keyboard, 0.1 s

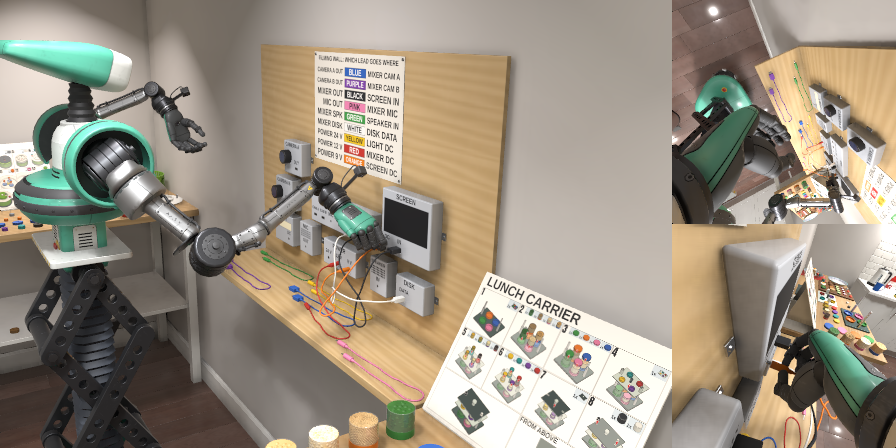R 105 519 1567, 41 91 11, 47 -10 -88, 0, tips 18 36 106, 19 56 108, 6 45 62, -10 43 56, -22 42 51. L -414 329 2092, 78 21 -59, 5 -96 -27, 20, tips 15 -29 124, 21 -64 125, 4 -65 125, -12 -65 122, -28 -67 109. Base. Camera 737, 0 28 96, 100 -1 0

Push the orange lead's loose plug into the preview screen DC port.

R> d1 w1 thumb 0 2 -1 index 0 -1 0
